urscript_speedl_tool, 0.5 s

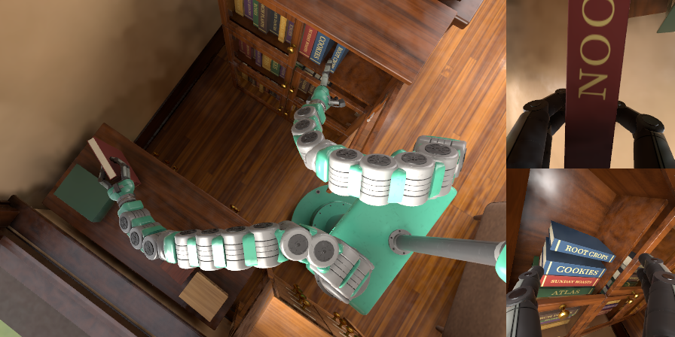R 262 1135 500, 43 47 77, 21 78 -59, 126, tips 0 -75 145, 12 74 147, -12 74 147. L -538 1195 216, -50 17 85, -86 2 -51, 21, tips 0 21 144, 12 -17 146, -12 -17 146. Camera 1336, -1 99 16, 100 1 0

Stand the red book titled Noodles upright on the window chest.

speedl(in_tool([0.000, 0.000, 0.000, 0.00, 0.00, 0.00]), a=5) # right
rq_move(0) # right
set_thumb([0.000, 0.000, 0.000]) # right
set_index([0.000, 0.000, 0.000]) # right
set_middle([0.000, 0.000, 0.000]) # right
speedl(in_tool([0.025, -0.001, 0.017, -0.02, -0.02, 0.00]), a=5) # left
rq_move(242) # left
set_thumb([0.000, 0.000, 0.000]) # left
set_index([0.000, 0.000, 0.000]) # left
set_middle([0.000, 0.000, 0.000]) # left
